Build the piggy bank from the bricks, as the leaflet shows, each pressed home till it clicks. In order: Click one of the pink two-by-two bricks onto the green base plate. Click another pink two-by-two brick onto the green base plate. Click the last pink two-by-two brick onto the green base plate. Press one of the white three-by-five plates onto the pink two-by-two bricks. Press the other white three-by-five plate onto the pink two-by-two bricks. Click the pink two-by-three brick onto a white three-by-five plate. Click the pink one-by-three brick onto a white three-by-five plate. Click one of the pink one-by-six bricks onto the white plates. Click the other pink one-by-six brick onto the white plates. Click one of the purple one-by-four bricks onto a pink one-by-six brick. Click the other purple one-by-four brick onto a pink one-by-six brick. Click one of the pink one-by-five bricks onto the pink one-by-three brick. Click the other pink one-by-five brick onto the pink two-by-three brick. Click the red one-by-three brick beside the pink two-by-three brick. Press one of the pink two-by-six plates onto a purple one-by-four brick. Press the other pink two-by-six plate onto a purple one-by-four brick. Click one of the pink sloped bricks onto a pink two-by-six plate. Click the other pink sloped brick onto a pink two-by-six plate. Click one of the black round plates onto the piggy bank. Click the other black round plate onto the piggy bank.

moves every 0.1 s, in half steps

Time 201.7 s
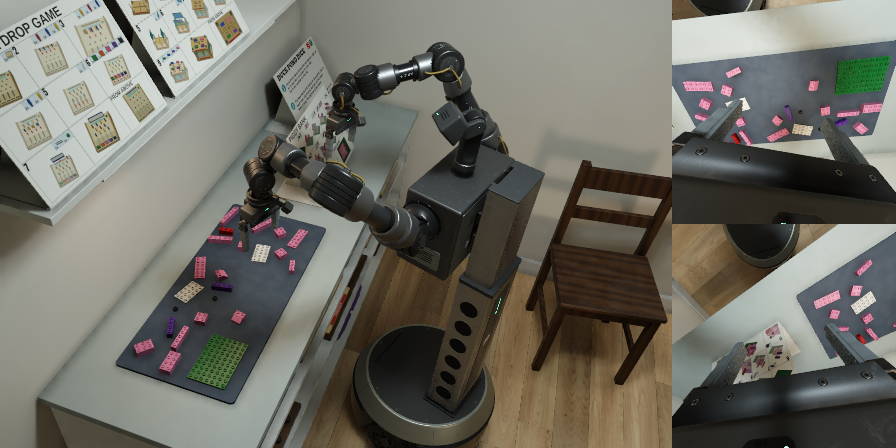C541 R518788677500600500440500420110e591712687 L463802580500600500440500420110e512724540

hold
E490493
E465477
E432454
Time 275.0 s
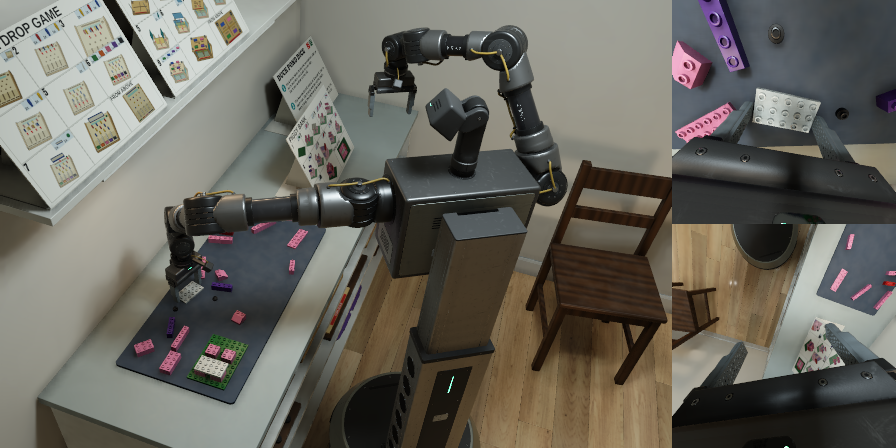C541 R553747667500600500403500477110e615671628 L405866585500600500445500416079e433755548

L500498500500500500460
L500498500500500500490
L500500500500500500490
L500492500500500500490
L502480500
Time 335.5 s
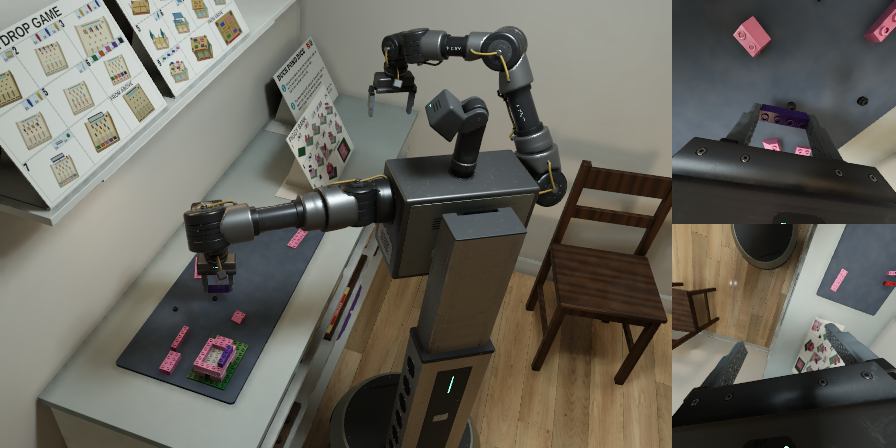C541 R553747667500600500403500477110e615671628 L431854576500600500401500485063e439749527

L499490428500460500500e528484437
L501492426500460498500e530482441
L501490428500460498500e532482443
L499490426500460500500
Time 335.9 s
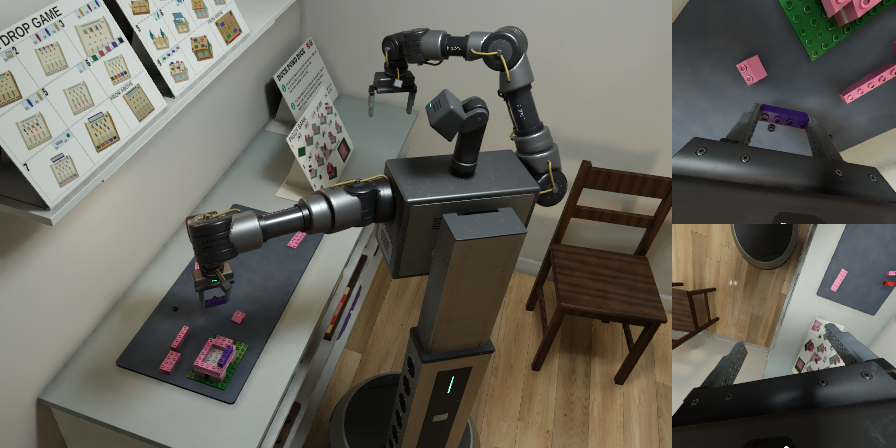C541 R553747667500600500403500477110e615671628 L431853561500600500409500458063e445746515

L499490426500458502500
L499490428500458500500
L499490428500460500500
L499490428500460500500e540492451
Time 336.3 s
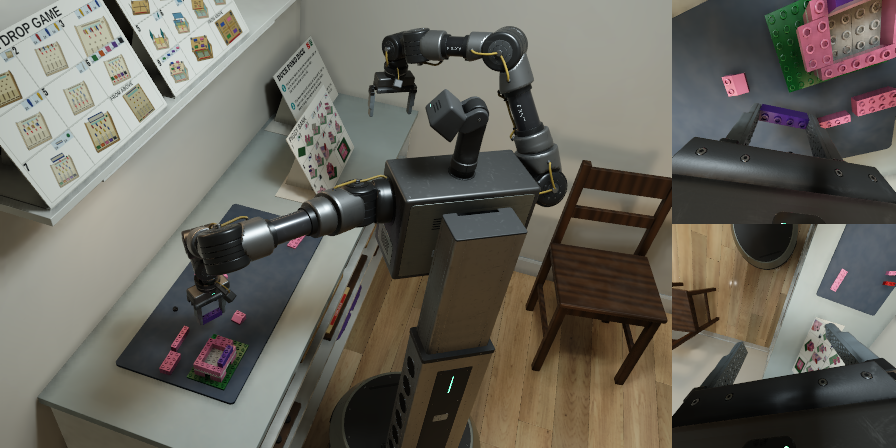C541 R553747667500600500403500477110e615672628 L430851546500600500426500433063e452742504

L501490426500460500500e544494450
L501490428500460500500
L498492430500460500500
L498490434500462500500
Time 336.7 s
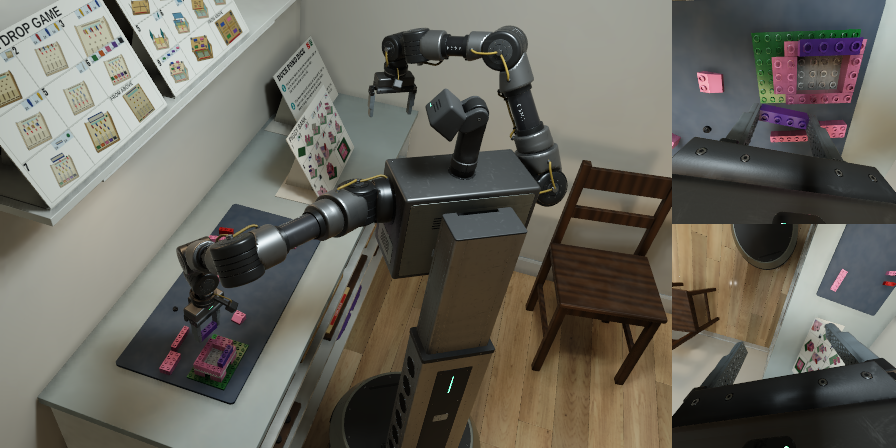C541 R553747667500600500403500477110e615671628 L430849531500600500449500414063e461740494

L500492444500468500500
L500496454498476500500
L499502468498482500500
L499508478500488500500
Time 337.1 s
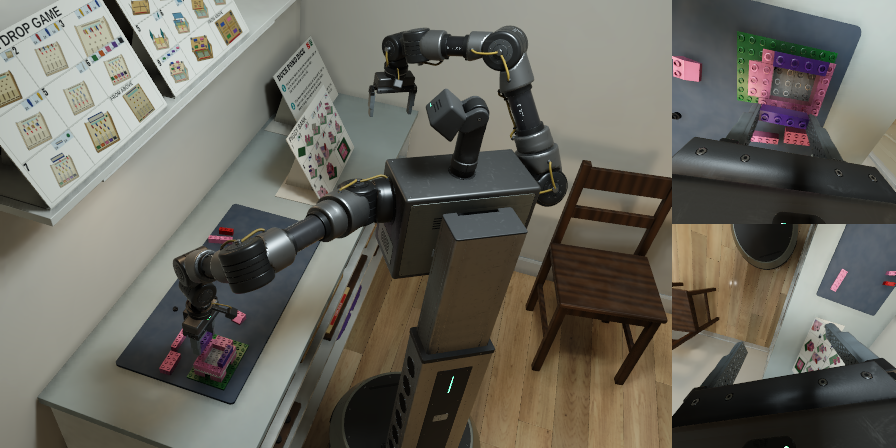C541 R553747667500600500403500477110e615671628 L430848521500600500466500406063e466739490

L500512490500494500500
L500510496
L500506500
hold
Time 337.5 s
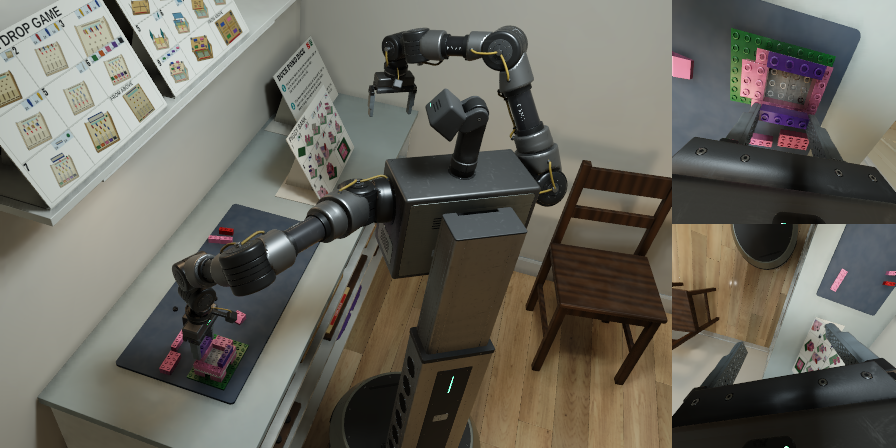C541 R553747667500600500403500477110e615671628 L430850519500600500468500405063e466741490

hold
L502500500
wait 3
L500502500
hold
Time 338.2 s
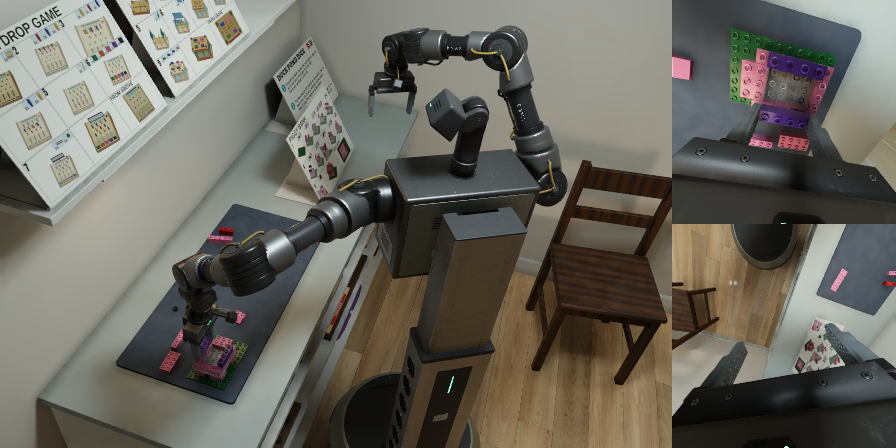C541 R553747667500600500403500477110e615671628 L430851519500600500468500405063e466741490

L502504500
L502506500
L500510500
L500512500
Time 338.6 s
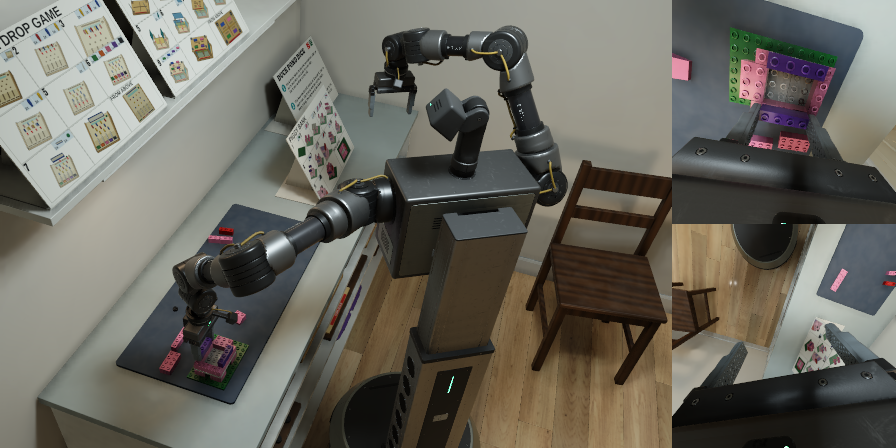C541 R553747667500600500403500477110e615671628 L430851519500600500468500405063e466741490

L500516500
L500518500
L500516500
hold
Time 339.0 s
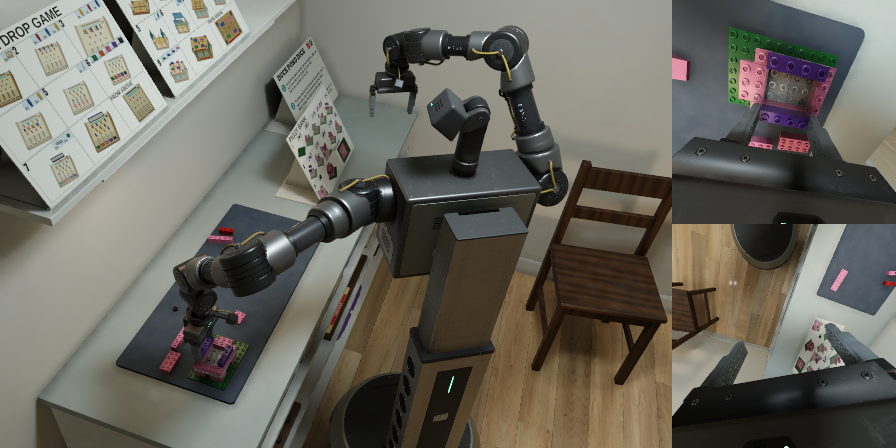C541 R554747667500600500403500477110e615671628 L430852519500600500468500405063e465742490

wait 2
L500508500
L500502500502500500510
L500500500502500500509
hold
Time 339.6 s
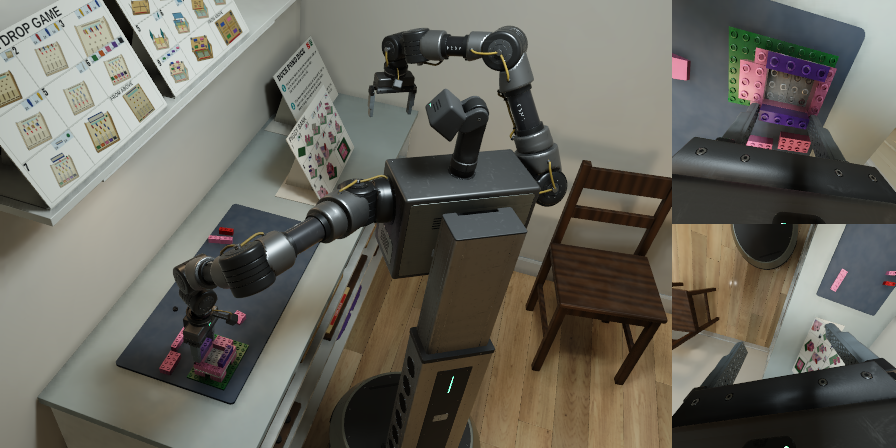C541 R553747667500600500403500477110e615671628 L430852519500600500468500405072e466742490

L502498500500500500500
L502496500
L500486500e504498498
L500474502
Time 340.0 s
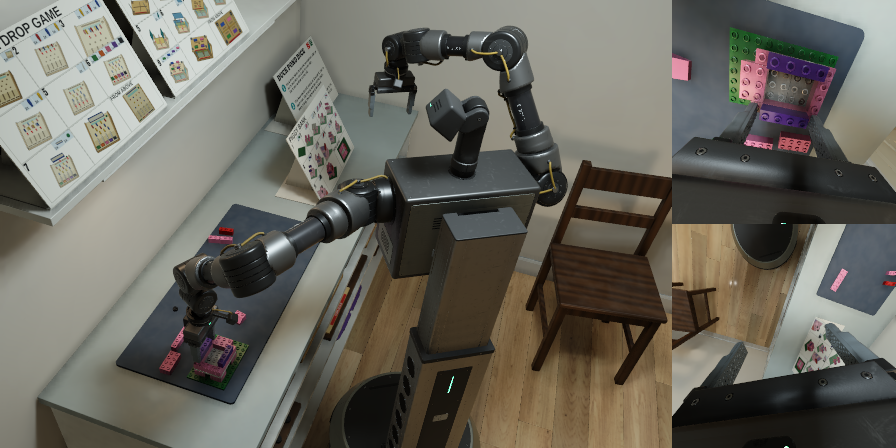C541 R553747667500600500403500477110e615671628 L430851519500600500468500405072e466741490

L500464510500504500500
L499460522500506500506
L501476540500512500500
L498494558500518500515
